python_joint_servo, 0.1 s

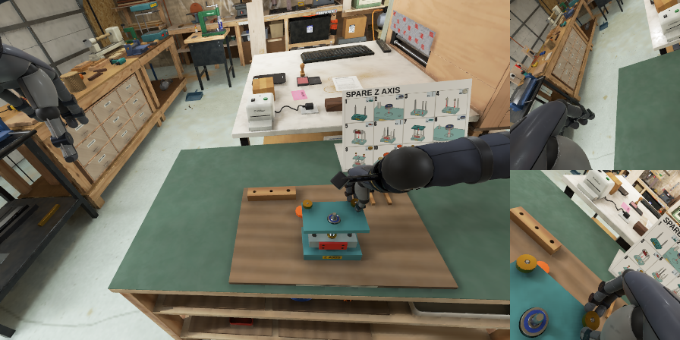R joints 40 57 -69 122 19 -83 89, 464 -253 168, 1 0 -100, 92 -39 0, 19, tips 15 29 124, 24 62 126, 6 64 126, -10 42 56, -22 42 51. L joints 85 45 -56 102 62 -97 46, 585 223 496, 0 0 -100, -100 0 0, 96, tips 15 12 123, 21 -106 124, 4 -106 125, -13 -107 122, -28 -104 102. Torso joints 906. Base. Camera 188 97 646, 72 -26 -64, -44 -89 -13
right.servo_j([0.702, 0.996, -1.212, 2.136, 0.331, -1.440, 1.562])
right.gripper.move(0.019)
right.move_thumb(0.015, 0.029, 0.124)
right.move_index(0.024, 0.062, 0.126)
right.move_middle(0.006, 0.064, 0.126)
right.move_ring(-0.010, 0.042, 0.056)
right.move_little(-0.022, 0.042, 0.051)
left.servo_j([1.477, 0.790, -0.978, 1.780, 1.089, -1.685, 0.809])
left.gripper.move(0.096)
left.move_thumb(0.015, 0.012, 0.123)
left.move_index(0.021, -0.106, 0.124)
left.move_middle(0.004, -0.106, 0.125)
left.move_ring(-0.013, -0.107, 0.122)
left.move_little(-0.028, -0.104, 0.102)
torso.move(0.906)
base.move(0.000, 0.000, 0.000)

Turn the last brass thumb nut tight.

right.servo_j([0.727, 1.115, -1.236, 2.138, 0.424, -1.124, 1.237])
right.gripper.move(0.023)
right.move_thumb(0.014, 0.026, 0.123)
right.move_index(0.024, 0.063, 0.125)
right.move_middle(0.006, 0.068, 0.125)
right.move_ring(-0.010, 0.042, 0.057)
right.move_little(-0.021, 0.042, 0.051)
left.servo_j([1.477, 0.790, -0.978, 1.779, 1.089, -1.684, 0.808])
